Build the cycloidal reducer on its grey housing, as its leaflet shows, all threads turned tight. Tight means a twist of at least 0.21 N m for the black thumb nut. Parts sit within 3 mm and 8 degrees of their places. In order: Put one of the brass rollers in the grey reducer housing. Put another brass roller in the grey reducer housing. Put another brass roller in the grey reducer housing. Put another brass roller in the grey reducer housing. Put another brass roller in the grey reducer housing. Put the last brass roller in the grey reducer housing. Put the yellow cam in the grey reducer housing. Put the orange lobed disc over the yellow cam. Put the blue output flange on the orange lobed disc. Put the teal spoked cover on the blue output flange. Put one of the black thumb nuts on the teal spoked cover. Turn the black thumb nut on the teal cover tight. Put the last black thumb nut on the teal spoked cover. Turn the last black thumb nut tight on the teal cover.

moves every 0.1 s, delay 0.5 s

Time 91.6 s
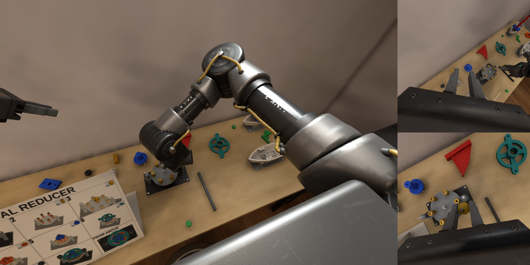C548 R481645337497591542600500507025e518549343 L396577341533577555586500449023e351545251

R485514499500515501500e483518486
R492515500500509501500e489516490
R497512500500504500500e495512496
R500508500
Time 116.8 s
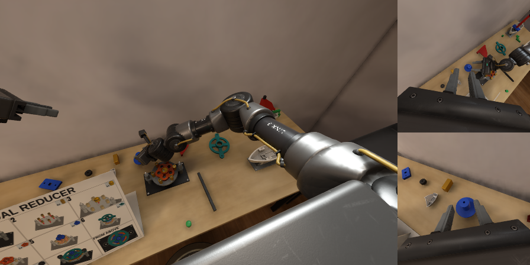C548 R433659359435566538551500586046e535583345 L396578341532577555586500449023e350545251

R497508502
R498504501
hold
hold
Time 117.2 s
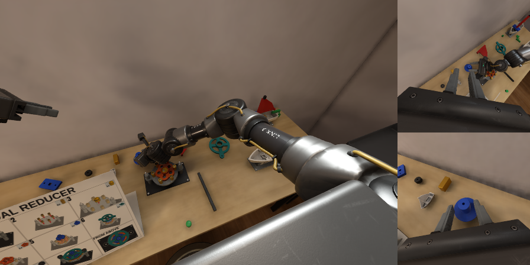C548 R429666360435566538551500586046e531588342 L396578341532577555586500449023e351545251

hold
R501500500500500500460
R501500500500500500460
R500500500500500500460
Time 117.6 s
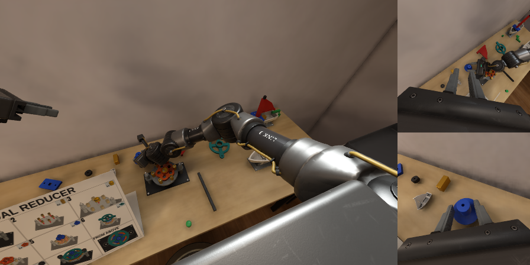C548 R428669361435566538551500586046e528590340 L396578341533577555586500449023e350545251

R500499500500500501462
hold
hold
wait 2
R503493498
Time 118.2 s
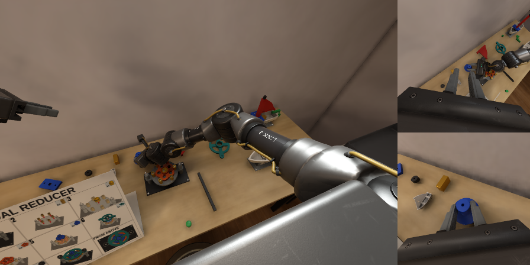C548 R428669361435566538551500586027e528590340 L396578341533577555586500449023e350545251

R507485496500499500500
R512474493500496500500
R515466489500492500500
R520459486500488500500
R523454483500485500500
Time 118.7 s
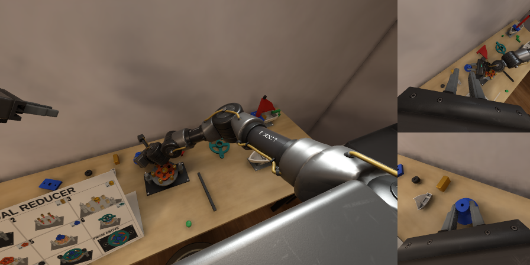C548 R428669361435565538551500586027e529590340 L396578341533577555586500449023e350545251

R527453481500484500500
R530455478500484500500e535460515
R536465475500484500500e540465512
R541477472500484500500e544476508
